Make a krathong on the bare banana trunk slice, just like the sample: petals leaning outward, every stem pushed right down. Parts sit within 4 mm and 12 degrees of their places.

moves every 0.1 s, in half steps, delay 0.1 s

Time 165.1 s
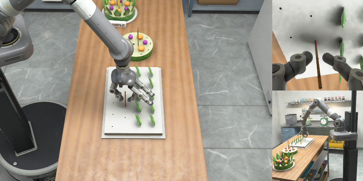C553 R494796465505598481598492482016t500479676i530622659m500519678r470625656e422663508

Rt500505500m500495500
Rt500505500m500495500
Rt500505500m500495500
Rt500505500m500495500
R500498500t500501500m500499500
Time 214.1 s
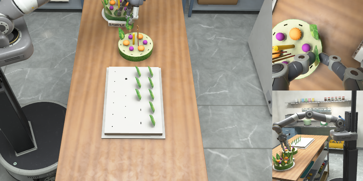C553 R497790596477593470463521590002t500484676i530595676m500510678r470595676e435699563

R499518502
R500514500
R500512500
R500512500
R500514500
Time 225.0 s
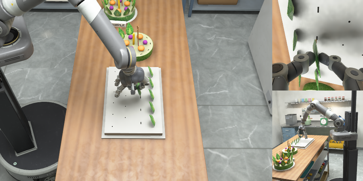C553 R508793479519596521402519500002t500484675i530598675m500510678r470598675e430672516

R499488502500496500500
R501476507500490500500
R502460521500478500500
R503450537500462500500
R505444553502444501500
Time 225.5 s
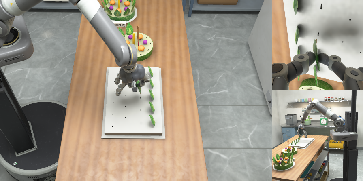C553 R508786482516596523403520488002t500484675i530597676m500510678r470597676e428668516

R504442563502430501500
R505444568500424500500
R506448570500424500500
R506452570501424503500
R506456570501422503500
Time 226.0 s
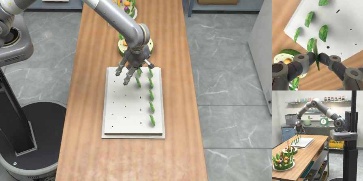C553 R509771500499596528432520430002t500484675i530597676m500510678r470597676e426667518

R507460571502422501500
R507462573502424501500
R504464574500424500500
R504466574500424500500
R505468572502424501500
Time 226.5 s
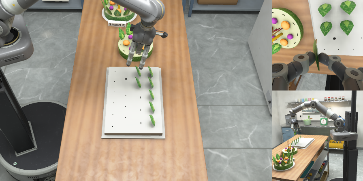C553 R510760520481596519497519402002t500484675i530597676m500510678r470597676e429670524

R505472572501424503500
R505476572499424502500
R503476576500424500500
R501478575500424500500
R500482572499424502500
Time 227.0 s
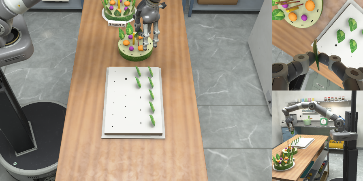C553 R510753539472596501563519425002t500484675i530597676m500510678r470597676e432675534

R502486573499424502500
R502488573502424501500
R500490572502424501500
R500492572500424500500
R500500572498424499500
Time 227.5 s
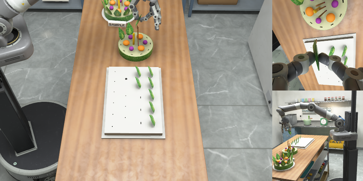C553 R511749559478596483597520487002t500484675i530597676m500510678r470597676e431677547

R500504572498424499500
R500510572500424500500
R501516571500424500500
R501528571500424500500e484490517
R499540570500424500500
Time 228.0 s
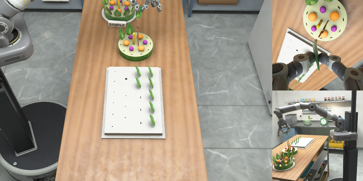C553 R512752579496596472580520556002t500484675i530597676m500510678r470597676e426676556

R499558565500428500500
R499576561501434498500
R500592548501446498500
R501598536503460499500
R501594522503476499500
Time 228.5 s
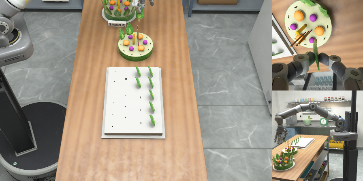C553 R512772595512596474533521592002t500484675i530597676m500510678r470597676e426678559

R500580511503488499500
R498558504
R501536498
R501516498501500498500
hold
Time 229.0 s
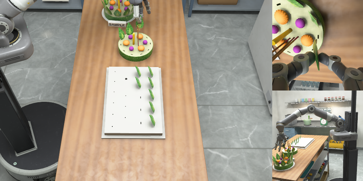C553 R512788597515596476525520595002t500484675i530597676m500510678r470597676e429683560

hold
hold
R501500498
hold
hold
R501500498
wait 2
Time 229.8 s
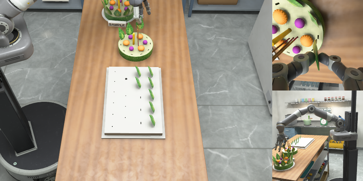C553 R512789597515596476525520595002t500484675i530597676m500510678r470597676e429683560

hold
R498504499
R500510500499500502500
R499514502
R499516502497500501500
R499516502
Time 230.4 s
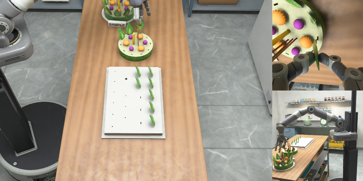C553 R512791597514596475525521594002t500484675i530597676m500510678r470597676e429685561

R499512502
R500510500
R500512500
R500512500
R500514500
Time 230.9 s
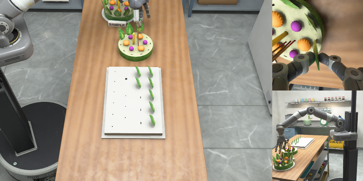C553 R512795598514596475525521594002t500484675i530597676m500510678r470597676e430687562

R500514500
R500516500
R500518500
R498518499
R498510499
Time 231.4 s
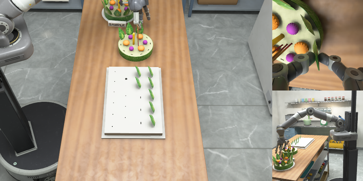C553 R512799598514596475525521594002t500484675i530597676m500510678r470597676e431689562

hold
hold
Rt500506498m500493497
Rt500502499m500498499
Rt500499500m500501500
Rt500498500m500502500
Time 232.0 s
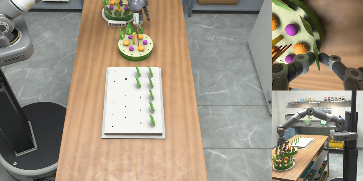C553 R512800598514596475525521594004t500484675i530597676m500511678r470597676e431689562

Rt500496500m500503500
Rt500495500m500504500
Rt500491500i500513492m500510500r500513492
Rt500494500i500517490r500517490
Ri500516490m500507500r500516490
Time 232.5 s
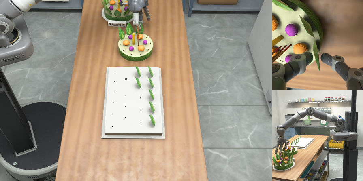C553 R512800598514596475525521594021t500476675i530607670m500520678r470607670e431689562

Ri500516489r500516489
Ri500512491r500512491
R500498500r500509493
R500496500i500504496
R502488501
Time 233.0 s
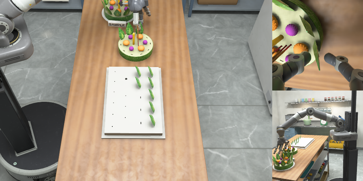C553 R512799598514596475525521594025t500475675i530622659m500523678r470624658e431689562

R501476503i500503497r500501499
R500452504i500505496
R501432503500504500500
R501418492500522500500i500503497
R502418477500542500500
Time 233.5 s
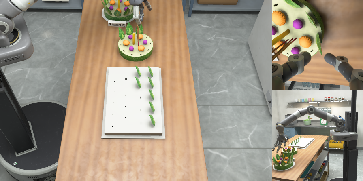C553 R512785598513596474532521593025t500475675i530625657m500523678r470624657e428684562

R501432463499558502500e502500490
R500448452499568502500
R499464445499574502500
R500474443500576500500
R498484442500574500500
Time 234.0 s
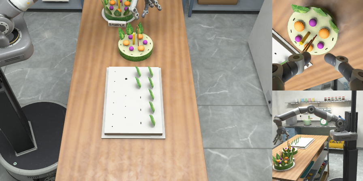C553 R512771585495596472581520555025t500475675i530625657m500523678r470625657e430684558

R497488439499574502500
R497492439499574502500
R497494439500574500500
R497496437500574500500
R496498437500574500500
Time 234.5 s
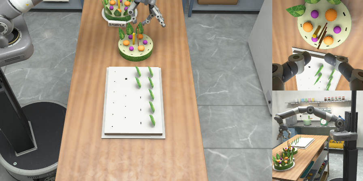C553 R511769570480596480598520496025t500475675i530625657m500523678r470625657e433685552

R496502437500574500500
R497502439500572500500
R495504438500572500500
R495506438500574500500
R494508436500574500500
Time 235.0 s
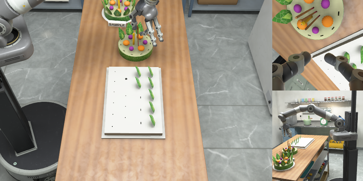C553 R509770552471596500566520427025t500475675i530625657m500523678r470625657e434680538

R493508438500574500500
R493508438501574498500e486468454
R493510438501572498500
R493512438500572500500
R493512438500574500500
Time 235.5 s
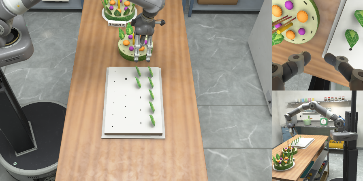C553 R508773535478596519503520402025t500475675i530625657m500523678r470625657e430672527

R492514439500574500500
R490516439498574499500
R493516438498574499500
R492516439500574500500
R492518439500572500500
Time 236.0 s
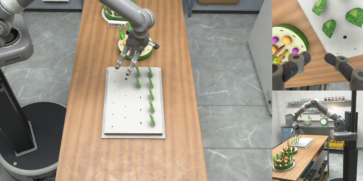C553 R506777518496596528437519425025t500475675i530625657m500523678r470625657e425665523

R490520439498572499500
R491522441498574499500
R491524443498572499500
R492526446498564499500
R494524455500554500500
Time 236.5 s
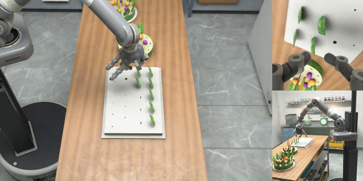C553 R504784502514596524404519481025t500475675i530625657m500523678r470625657e422662523

R495522472500538500500
R498518484497520501500
R499508493497508501500
hold
hold
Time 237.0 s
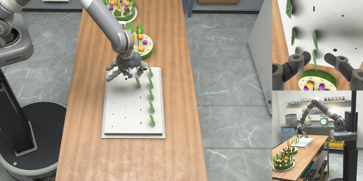C553 R504788497518596521402519500025t500475675i530625657m500523678r470625657e423663524

R500500500
hold
R501502503
hold
hold
hold
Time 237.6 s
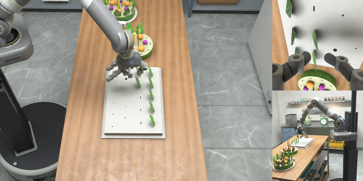C553 R504788498518596521402519500025t500475675i530625657m500523678r470625657e423663524

R502506501
R504514502
R506530501
R509542500501500498500e519520487
R513546499e522524486
R512542499e522526490
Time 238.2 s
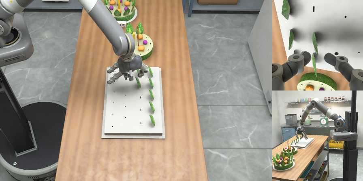C553 R506795498518596521402519500025t500475675i530625657m500523678r470625657e427668522

R508532501
R506520501
R503508499
R500504500
hold
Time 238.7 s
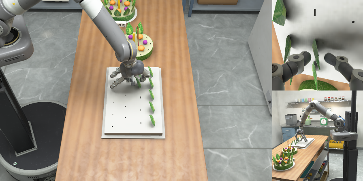C553 R508802498519596521402519500025t500475675i530625657m500523678r470625657e430671522

hold
hold
Rt500504500m500496500
hold
Rm500496500
Rt500504500m500495500
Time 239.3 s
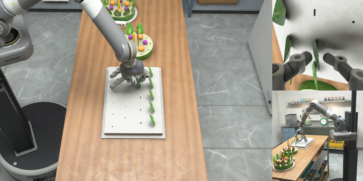C553 R507802498519596521402519500018t500478675i530625657m500520678r470625657e430671522

hold
Rt500504500m500495500
Rt500504500m500495500
Rm500495500
Rt500504501m500495500
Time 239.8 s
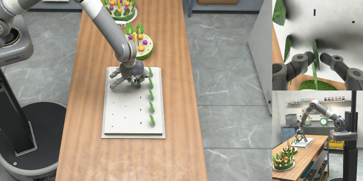C553 R507802498519596521402519500007t500483675i530625657m500513678r470625657e430671522

Rt500499500m500495500
R500500500t500499500m500499500
Rt500503499i500498502m500495498r500498501
Rt500507498i500493506m500492496r500495505
Rt500509497i500493506m500490495r500493506
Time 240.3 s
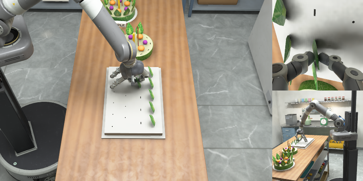C553 R508802498519596521402519500003t500483676i530623659m500510678r470622659e430671522

R500494500t500507497i500492506r500492506
R500486500t500508497i500492506m500489495r500492506
R500476500i500492506r500492506
R500466500i500492505r500492505
R500466500i500492505r500492505
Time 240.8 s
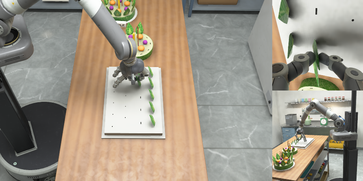C553 R508798498519596521402519500002t500484675i530612667m500510678r470612667e429670522

R498472499i500492505r500492505
R498484499i500492505r500492505
R500492500i500492504r500492504
R502498501
Ri500496502
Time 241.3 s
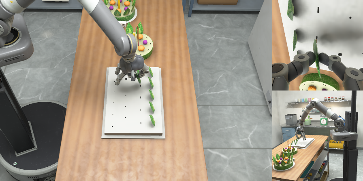C553 R508793498519596521402519500002t500484675i530598675m500510678r470598675e426667523

Ri500496502r500496501
R499494502500498500500
R500486504500496500500
R503474512500484500500
R507466527500466500500
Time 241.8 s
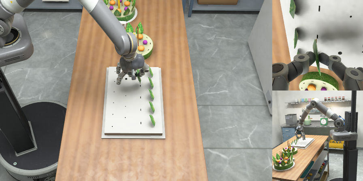C553 R508790499518596522402519494002t500484675i530595676m500510678r470594676e426666523

R510466542499448502500
R512470551499436502500
R516476558501430503500
R515480559502428501500
R515484559500426500500
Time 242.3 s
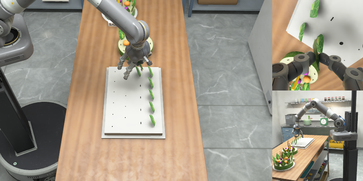C553 R511782513501596528423518439002t500484675i530595677m500510678r470594676e428668523

R514486561500426500500
R514488561500426500500
R514490561499428502500
R514490561501428503500
R515492564502426501500
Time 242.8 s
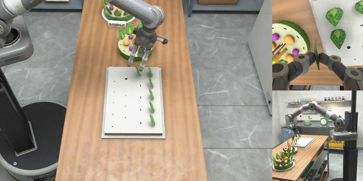C553 R514778530483596521481518403002t500484675i530595677m500510678r470594676e434677526

R515494564500426500500
R513496563500428500500
R511498562500428500500
R511498562500428500500
R511498564500426500500
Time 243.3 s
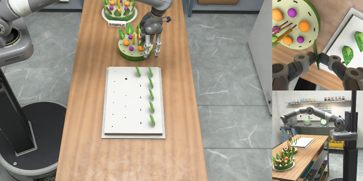C553 R518777547474596505548518414002t500484675i530595677m500510678r470594676e440690535

R511500564500426500500
R511502562500428500500
R511504562500428500500
R511506564498426499500
R511506564498426499500
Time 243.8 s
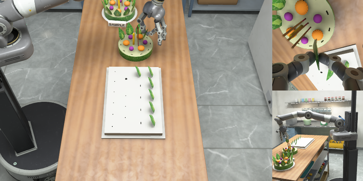C553 R521778564477596486593517466002t500484675i530595677m500510678r470594676e441702549

R509508563500426500500
R510510560500426500500
R510512560501426498500
R510518561501428498500
R507522558501434498500
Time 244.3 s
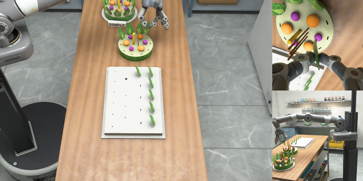C553 R524781581492596475592517535002t500484675i530595677m500510678r470594676e439707560

R507530547501442498500
R507530534501458498500
R504526520501478498500
R503518508500492500500
R502508501500498500500
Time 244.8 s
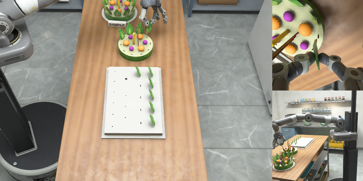C553 R525788589501596473576517563002t500484675i530595677m500510678r470594676e437707564

hold
hold
hold
hold
R500504500
R500510500
